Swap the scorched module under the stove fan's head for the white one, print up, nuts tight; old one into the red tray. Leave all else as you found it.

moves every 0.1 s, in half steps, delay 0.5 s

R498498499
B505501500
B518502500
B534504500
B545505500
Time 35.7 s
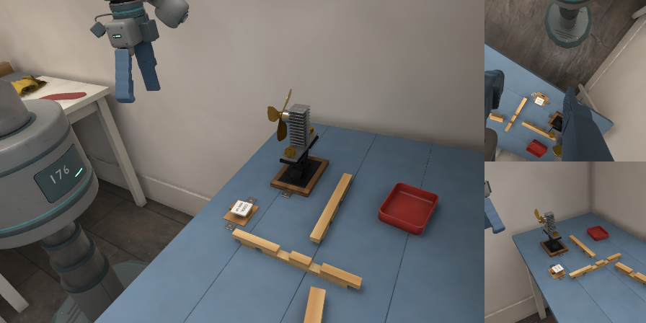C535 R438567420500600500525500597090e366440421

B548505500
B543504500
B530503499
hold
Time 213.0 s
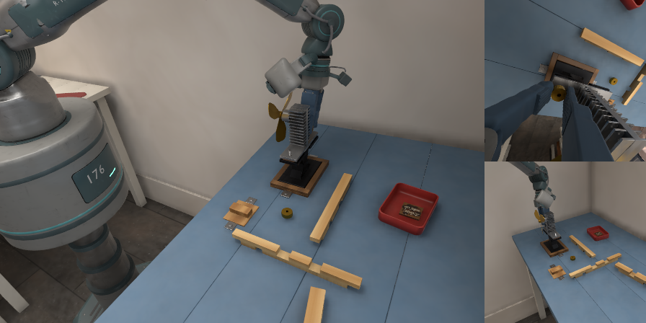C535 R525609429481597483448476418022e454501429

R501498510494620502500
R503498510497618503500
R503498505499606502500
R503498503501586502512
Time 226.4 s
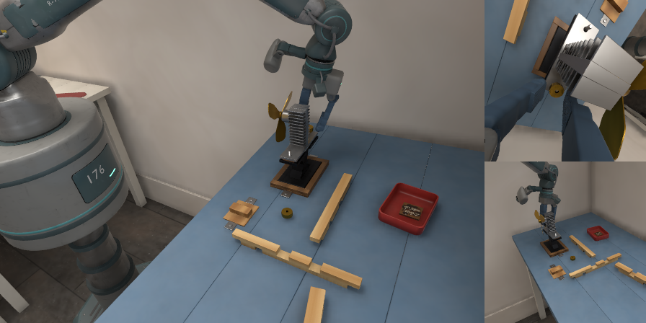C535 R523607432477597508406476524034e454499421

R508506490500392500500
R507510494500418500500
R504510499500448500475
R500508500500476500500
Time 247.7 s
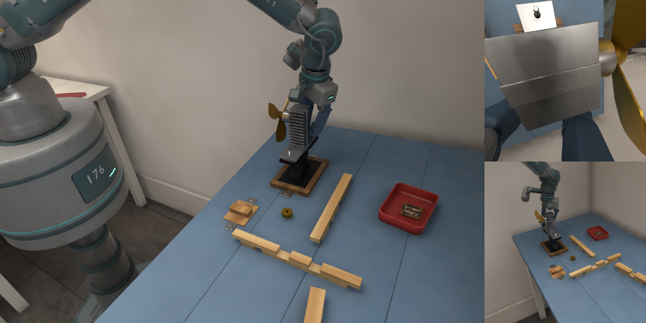C535 R525610434489597521453476585024e452496418

hold
hold
R498482501
R499462502499498498503
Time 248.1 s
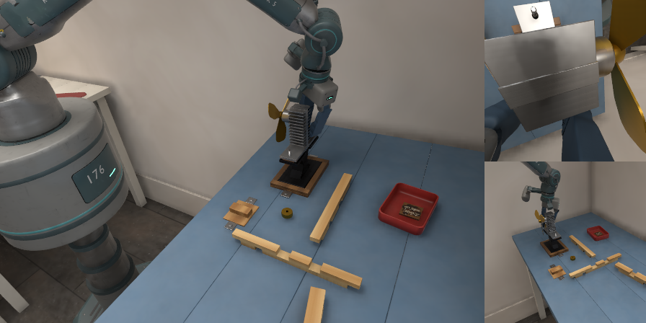C535 R525610434488597521454476586025e452496418

R507442496498492494500
R522436482497484490500
R546446456495466481500
R567464432491450473500
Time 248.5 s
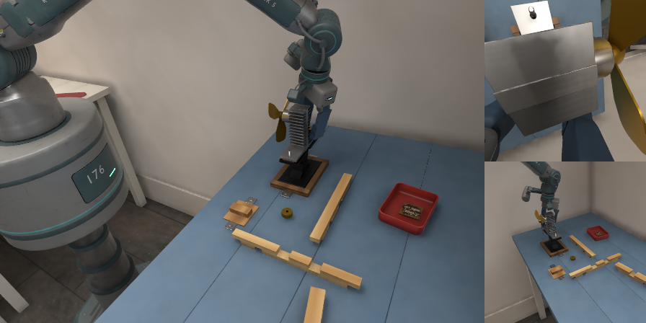C535 R525610434489597522455475586035e452496418

R571478419486442471500
R563486412484440473500
R529504407483440484500
R489522406484446494500
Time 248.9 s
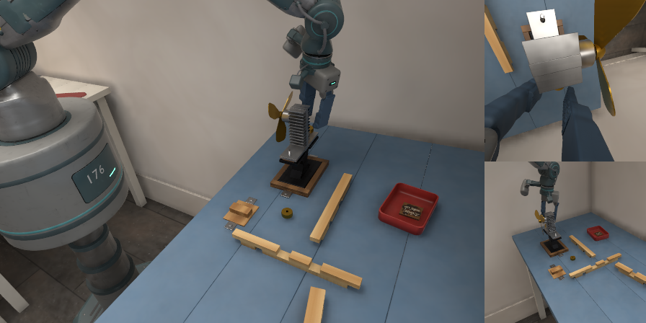C535 R528600433491598520449478583038e450491418

R452538416486458504500
R427546431491470513500
R414550444496482518500
R410550452499488519500
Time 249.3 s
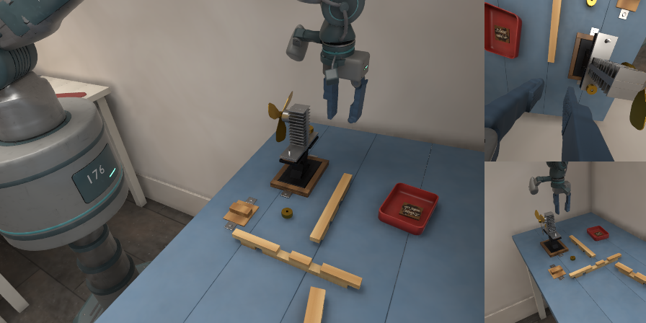C535 R542595417504599511418497557038e451494413

R409550456501490518500
R407550457501490520500
R412548460501492518500
R422542463502492516500
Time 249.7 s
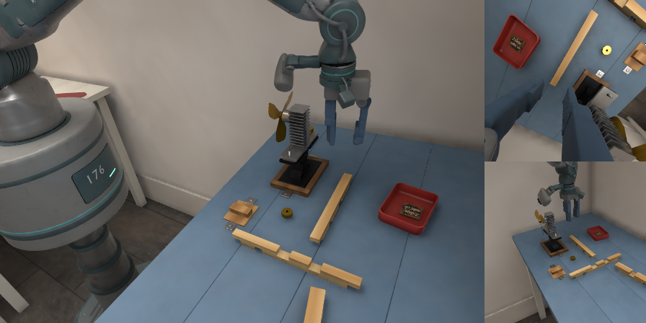C535 R535603400500600503404499528038e451494407

R439530473502494514500
R458520482501498510500
R479510491
R491502498
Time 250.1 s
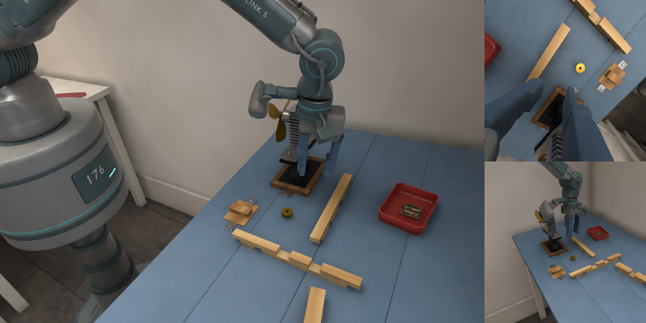C535 R516614390486599503403486519038e450493401

hold
hold
hold
hold
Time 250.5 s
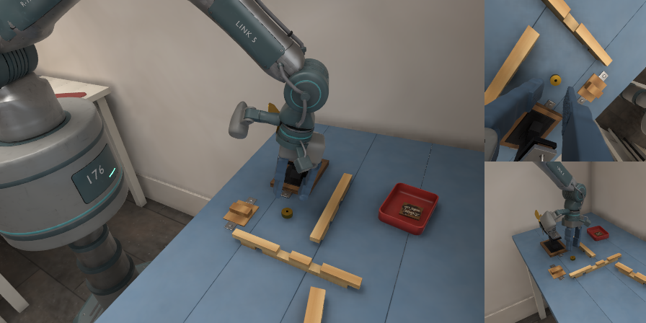C535 R503622384477597504404476515038e449495396

hold
R501498502
hold
hold
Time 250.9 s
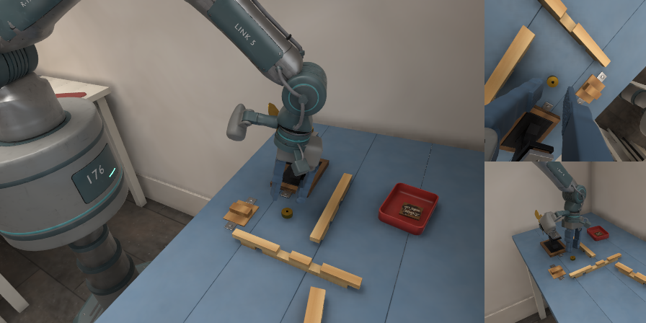C535 R502622383476597504404476515038e449495396

hold
R498512501500498500497
R500526500
R500540500
R502542501
R501538502
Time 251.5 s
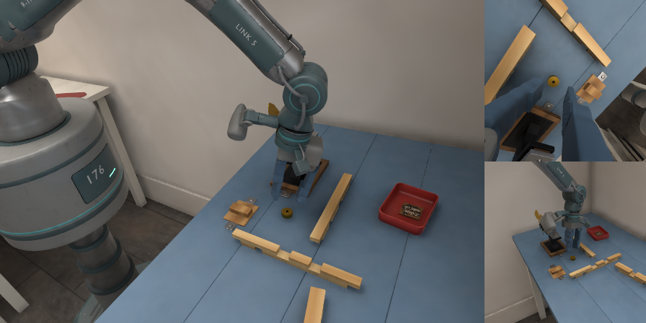C535 R503622384476597504404476515038e450495396

R500526500
R500518500
R500516500
hold
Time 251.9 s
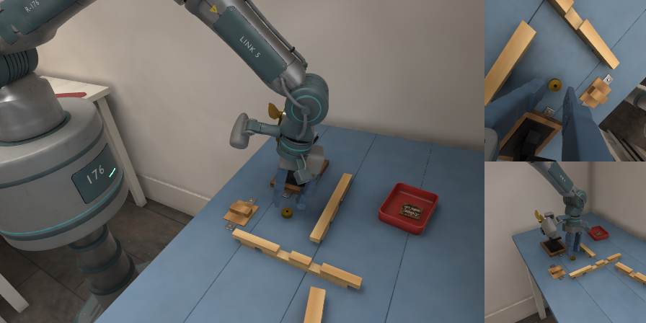C535 R503629383476597504404475514035e451499396

hold
R498498501502500499475
hold
R498498501500500500500
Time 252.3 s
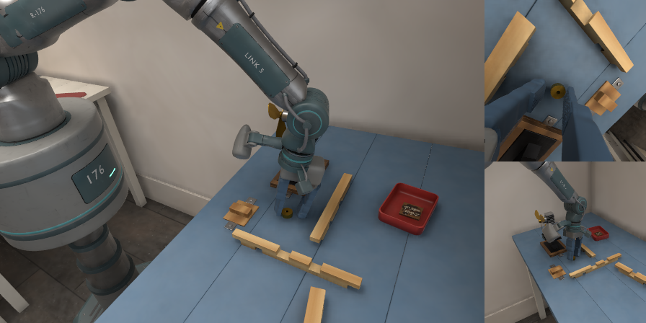C535 R504635384476597503404476514035e453504395

hold
hold
hold
hold
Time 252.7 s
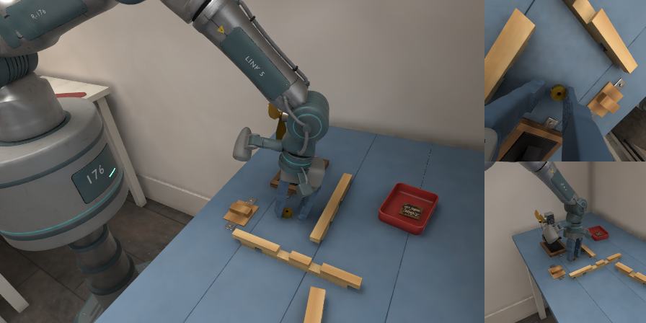C535 R504636384476597504404476514033e454506395

hold
R498480501
R498460501
R500438508
R503424518
R507414533500500500500
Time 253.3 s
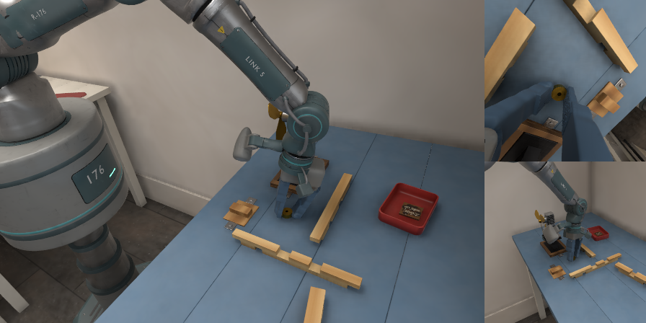C535 R504636384476597504404476514022e454506395

R508412545
R511414555500500500500
R515420562
R513432565
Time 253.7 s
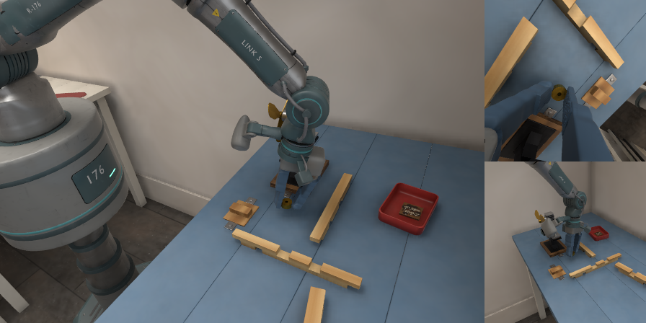C535 R504627385476597504404476514022e452500396

R513446565
R510462551
R507476533
R502486516
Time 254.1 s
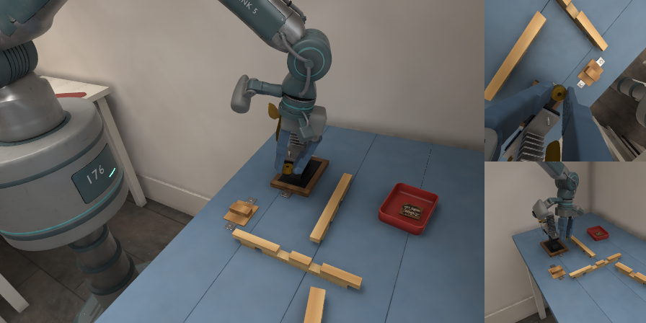C535 R506609395477597503404477514022e448489402

hold
hold
hold
hold
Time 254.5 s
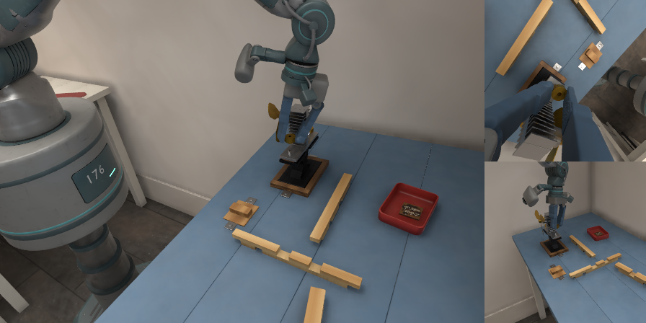C535 R509599407476597503404476514022e446484410

hold
R494510502
R492524502
R494530502
R494526502
R496520501
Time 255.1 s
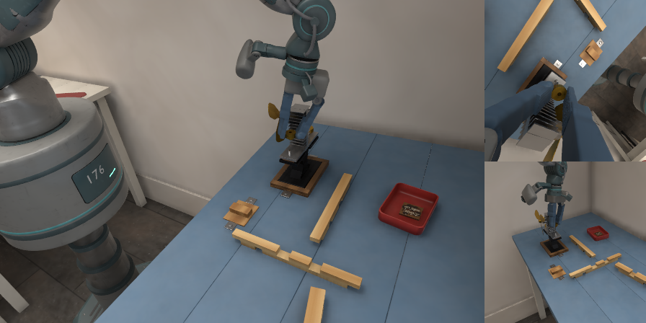C535 R510598408476597504404476514022e445483411

R496514501
R498510499
R498508499
R498504499
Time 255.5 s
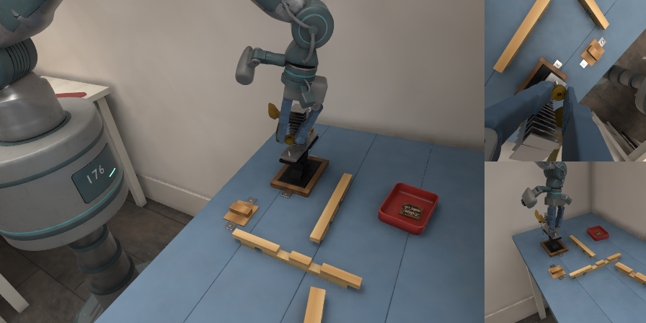C535 R509603408476597504404476514022e447485411

hold
hold
hold
R498502501
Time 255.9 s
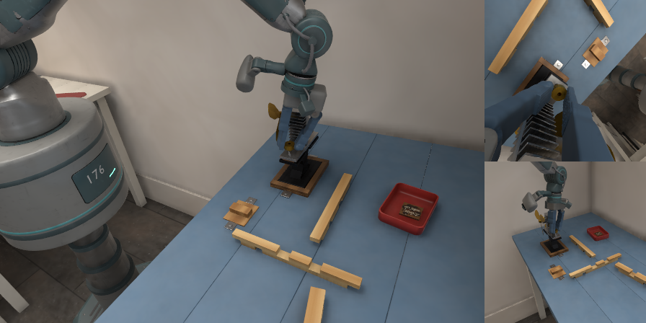C535 R509607409476597504404476514022e448487411

R498508501
R498510499
R498508501500506500500
R499504502500532500500
R500502506500564500500
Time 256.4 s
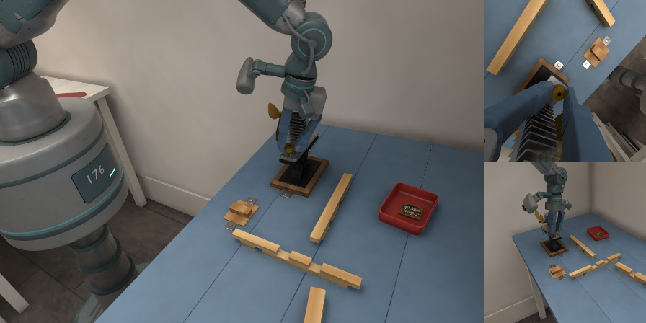C535 R509607409476597504404476514022e448488411

R505502509500594500500
R506502509500612500500
R508502506502620499500
R509502504501622502500
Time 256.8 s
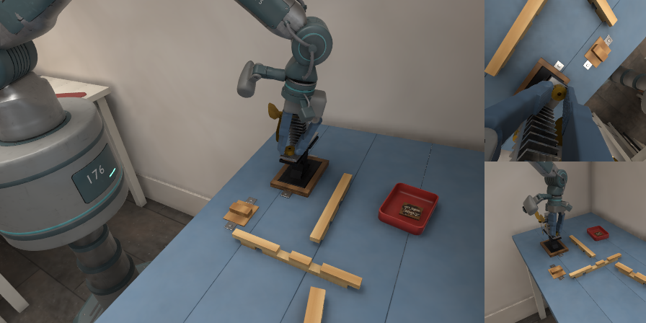C535 R509609409476597504404476516022e449489411

R509502502499622504500
R510502499500620508500
R509502495503620510500
R509502494505616509500
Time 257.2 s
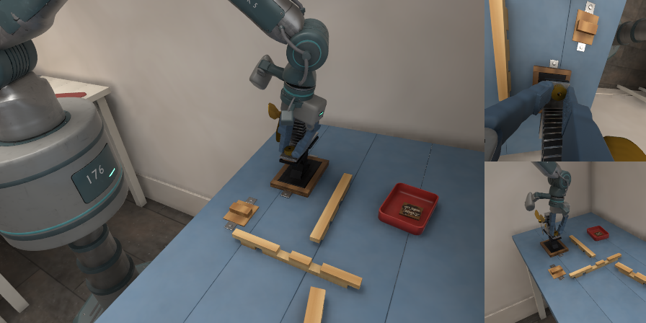C535 R510609410483597517431476568022e447487407

R504502493503604505500
R502502493503584503512
R499502496502548501500
R498502499500518500500
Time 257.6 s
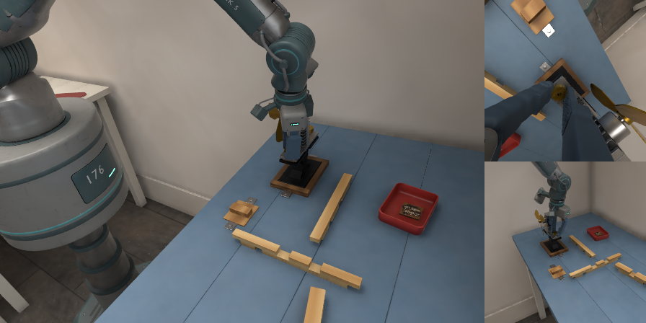C535 R513610411500597524509476597022e444482405

hold
R496498499500498500500
R495490503500484500500
R494482508500464500500
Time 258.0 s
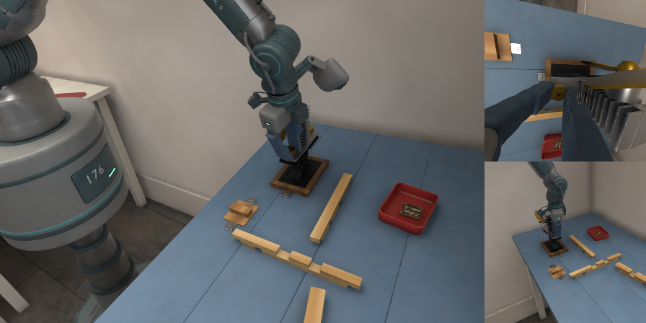C535 R515610409514597521573476564022e441478405

R492478508499432498500
R488484508499404496500
R485490506498392494500
R485496504498390492500
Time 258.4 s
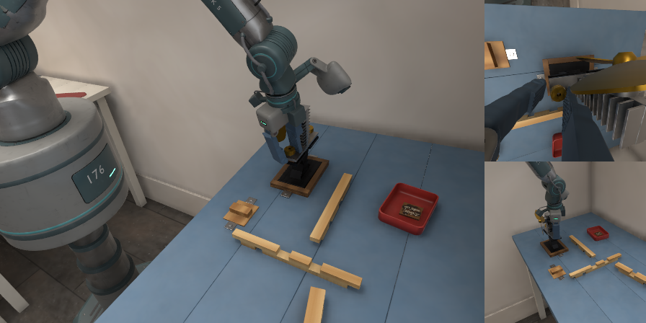C535 R516610409515597520578476558034e441478405

R484498502500390492500
R481498499501388496500
R482498495501388498500
R486500493500388500500
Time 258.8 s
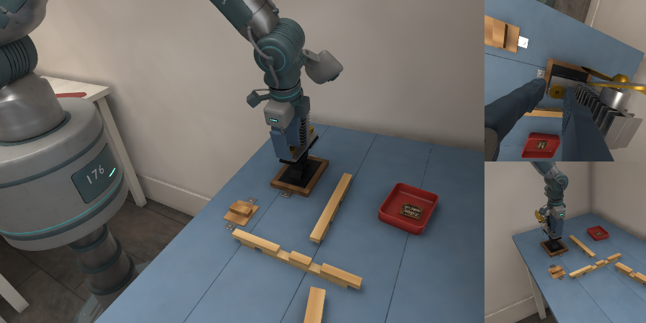C535 R514607411506597524544475587034e442479405

R487502491500388500500
R489508489498392501500
R493510489500418500500
R498512494500448500475
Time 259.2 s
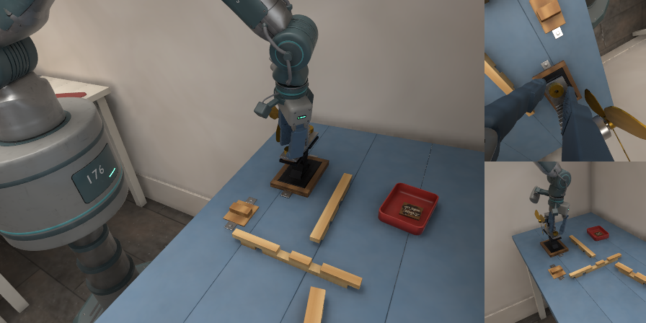C535 R511607411492597523466476591034e444482405

R499508496500476500500
hold
hold
R496498499498506501500
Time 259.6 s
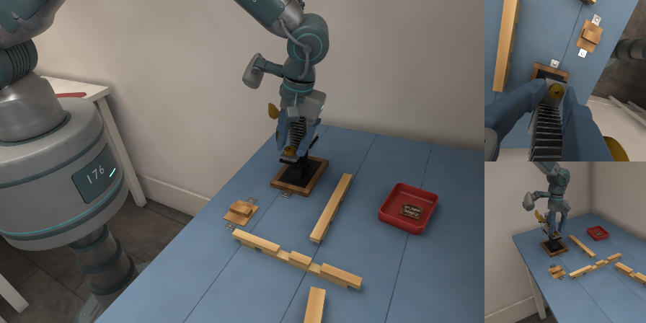C535 R509608409478597510410476537034e447487409

R499498502498534501500
R500498506500566500500
R502498508502594499500
R505498509500612500500
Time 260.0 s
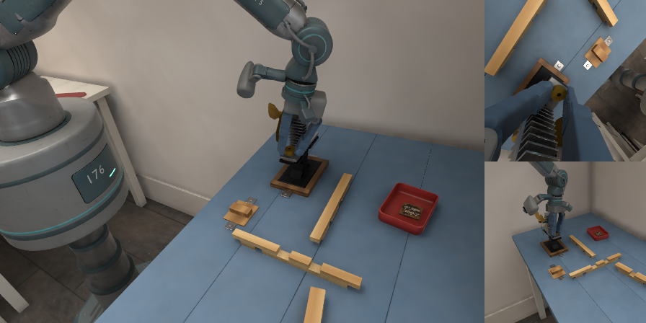C535 R509610408476597504404476514023e449489410

R508498506500620500500
R507498504501622502500
R509498502499622504500
R508498500500620508500
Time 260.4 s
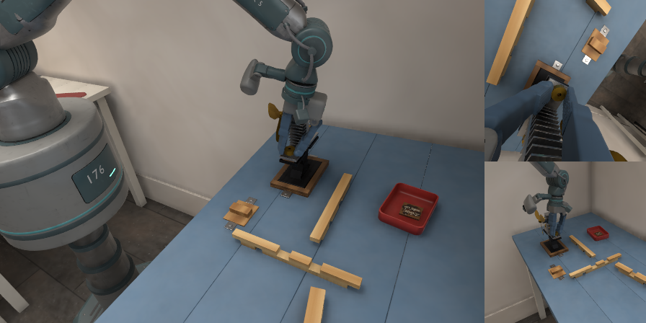C535 R509610409478597509410476536022e449489409

R507498496503620510500
R507498494505618509500
R504498493503604505500
R502498493503584503512
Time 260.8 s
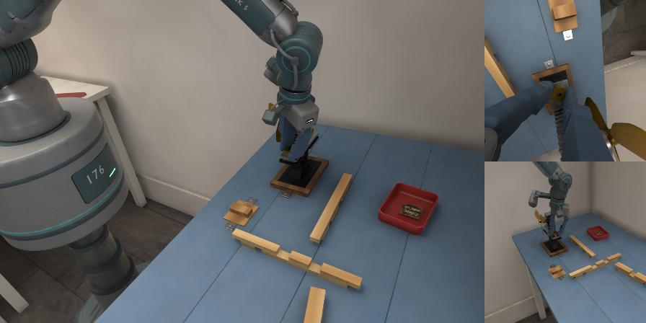C535 R512610411492597523467476591022e446484405

R499498496501550502500
hold
hold
R496496499500498500500
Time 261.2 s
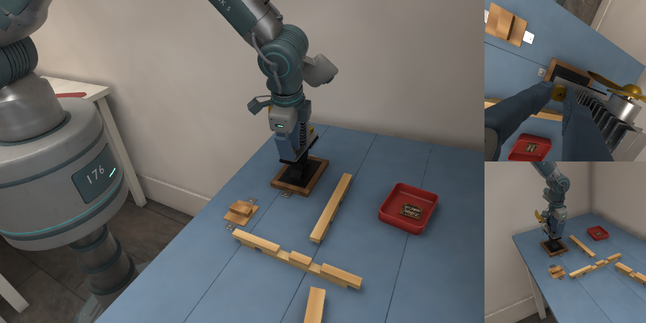C535 R514610410508597524549475583022e443480404

R497490503500484500500
R495484505500464500500
R494482508499432498500
R489486507499406496500
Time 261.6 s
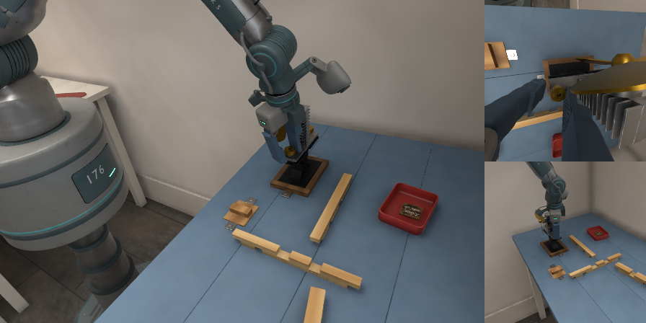C535 R515610409515597520578476558035e441478405

R485492506498392492500
R483496505497390490500
R482496503500388492500
R483498498501388496500
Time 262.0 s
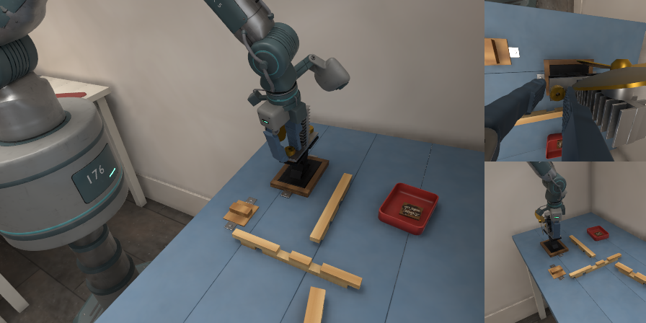C535 R515608410513597522570476567035e441478405

R484498494500388500500
R486498493500388500500
R485496492500388500500
R485496490500392500500
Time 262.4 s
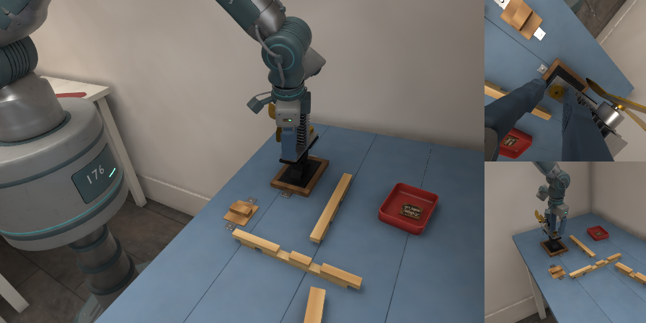C535 R513607411500597524505476597035e443480405

R491494490500418500500
R494494493500448500500
R497496497498476501500
hold
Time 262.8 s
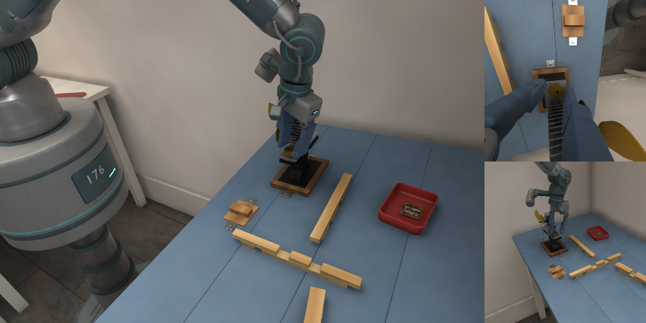C535 R510607410483597517432476569035e446485407

hold
hold
R498504499
R499512498
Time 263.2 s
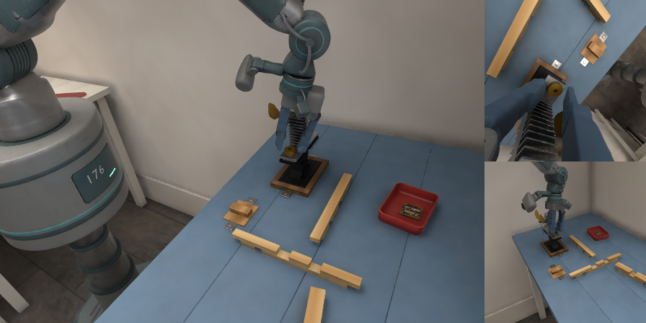C535 R508606409476597505404476517035e447486410

R501516498
R502514499500500500475
R500506500
hold
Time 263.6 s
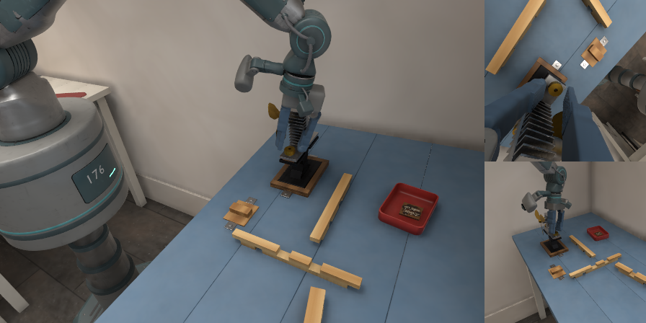C535 R508606408476597503404476514035e447486411

R498498499
R498498499502506499500
R499498502502532499500
R500498506500564500500
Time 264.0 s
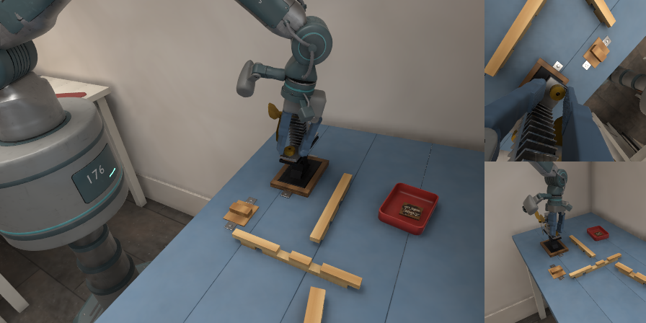C535 R509609408476597504404475514034e449489411

R502498508500594500500
R506498507500612500500
R508498506501620502500
R507498504501620502500
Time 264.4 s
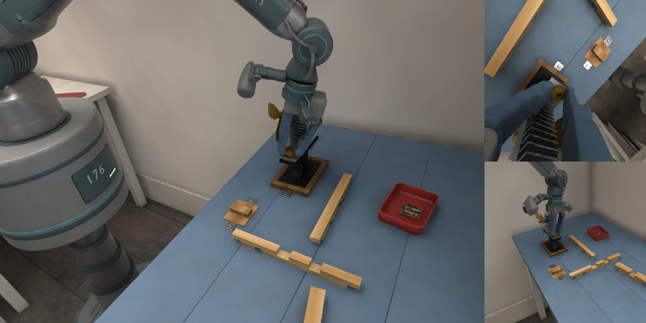C535 R509610408476597504404476516023e449489410

R509496502499620504500
R508496498500620508500
R507496496503618510500
R507498494505616509500
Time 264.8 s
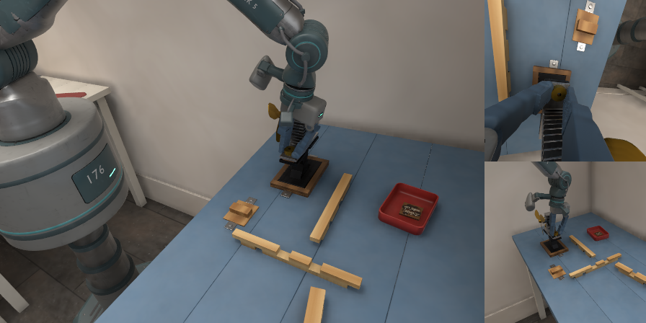C535 R510610410483597517431476569023e447487407

R504498493504602507500
R502496493501582504512
R499496496500548500500
R496496499500518500500
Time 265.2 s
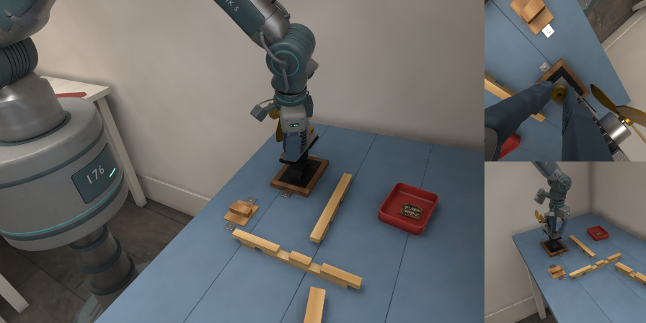C535 R513610411500597525510476596022e444482404

R496498499
R496496499500496500500
R497490503500484500500
R497484505498464501500
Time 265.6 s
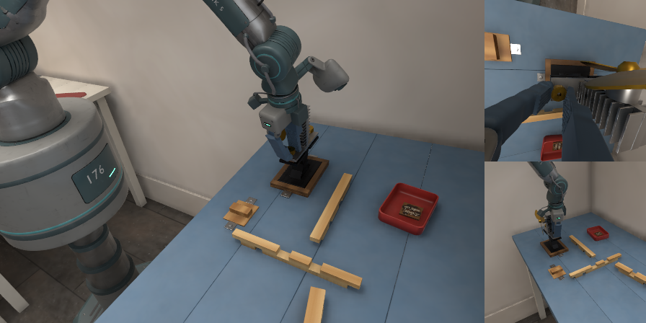C535 R515610409514597522573476564022e441478405

R494482508498432499500
R488486509497404497500
R485492506498392492500
R485496504500388492500
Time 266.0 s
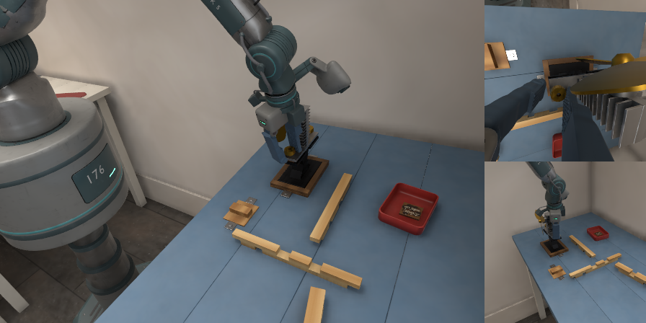C535 R515610409515597521578475558035e441477405

R484498500500388494500
R483498498501388496500
R482498496501388498500
R484498494500388500500
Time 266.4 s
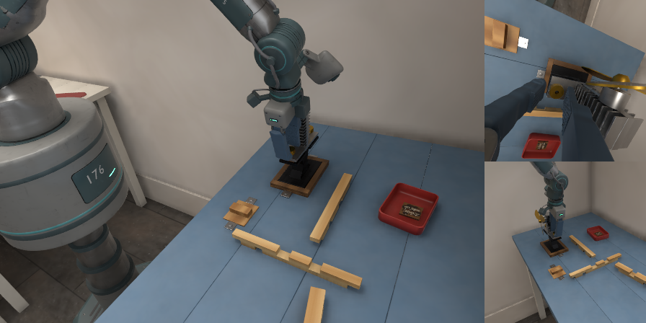C535 R514607411506597524544476586035e442479405

R487502491500388500500
R489508489500392500500
R493512489500418500500
R496512493498450501475
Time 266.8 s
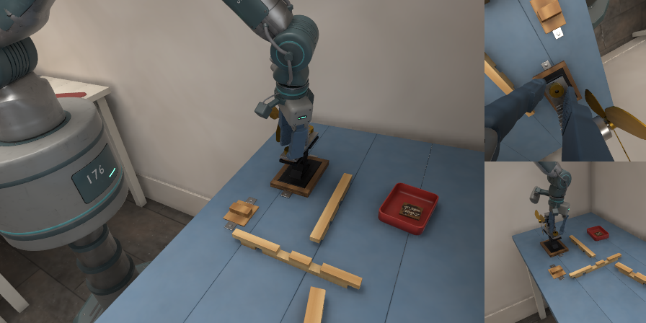C535 R511607411491597523465476591035e444483405

R499506496498476501500
R499500498
hold
hold
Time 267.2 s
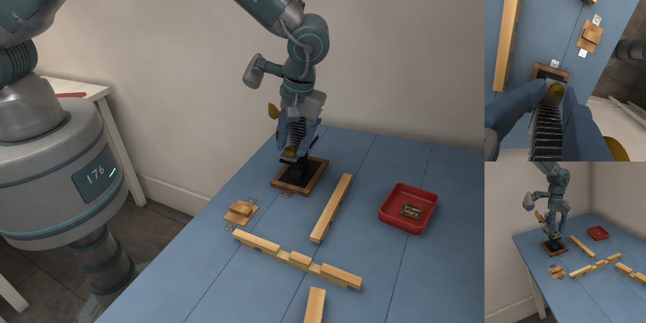C535 R509608409478597510410476536035e448487409

hold
R496498501500506500500
R499498502500534500500
R500498506500566500500
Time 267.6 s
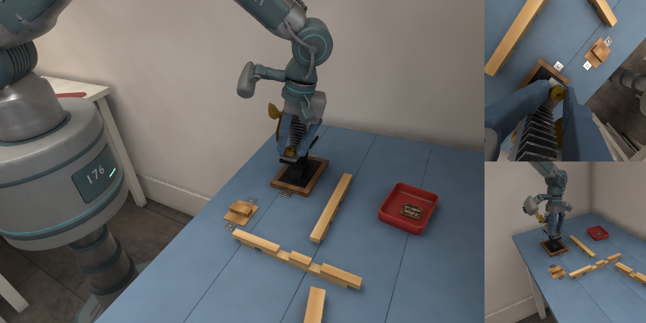C535 R509610408476597504404475514024e449489411

R502498508500594500500
R506498507500610500500
R508498506500618500500
R507498504500622500500
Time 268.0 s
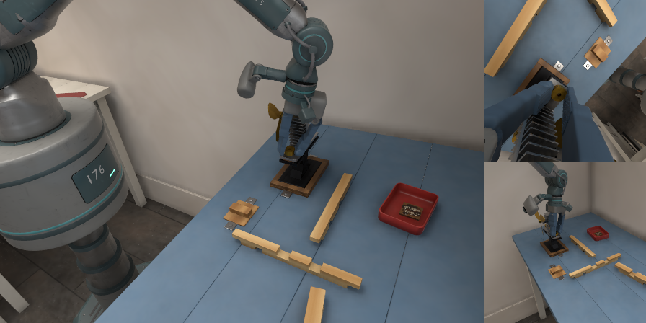C535 R509610408476597504404476516023e449489410

R509498502499622504500
R508498500500620508500
R507498496503618510500
R507498494505616509500
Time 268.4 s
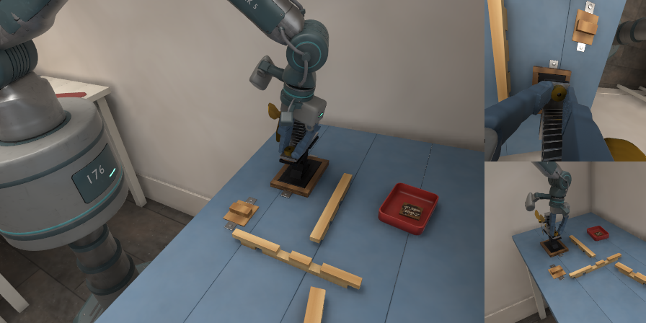C535 R510610410483597517431476568022e447487407

R504498493503604505500
R502498493501584504512
R499498496501548502500
hold
